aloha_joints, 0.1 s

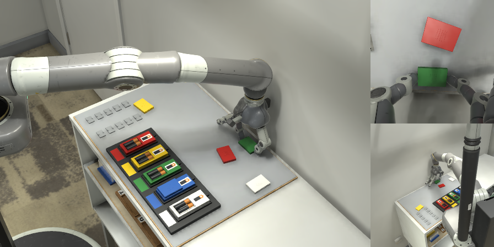R joints 15 83 33 34 -59 82 -127, 817 -82 32, 0 0 -100, -30 95 0, 59, tips 0 -42 176, 30 123 159, 0 40 178, -30 120 161. Torso joints 902. Base. Camera 299 -1163 1248, 19 70 -69, 96 -29 -2
[0.270, 1.450, 0.575, 0.590, -1.022, 1.423, -2.221, 0.39, 0.000, -0.042, 0.176, 0.030, 0.123, 0.159, 0.000, 0.040, 0.178, -0.030, 0.120, 0.161, 0.902, 0.000, 0.000, 0.000]

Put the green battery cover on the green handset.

[0.271, 1.445, 0.575, 0.593, -1.020, 1.428, -2.224, 0.29, 0.000, -0.039, 0.175, 0.030, 0.119, 0.162, 0.000, 0.037, 0.177, -0.030, 0.121, 0.161, 0.902, 0.000, 0.000, 0.000]
